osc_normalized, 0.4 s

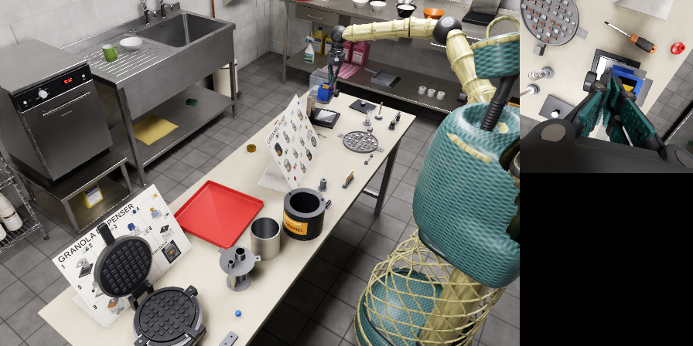R 898 -253 1080, -4 10 -99, 92 40 0, 3. Base. Camera -279 1267 2077, 57 -49 -66, -66 -75 -1

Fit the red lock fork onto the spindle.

[-0.021, 0.032, -0.045, -0.121, -0.052, -0.001, 1.00, 0.000, 0.000, 0.000]
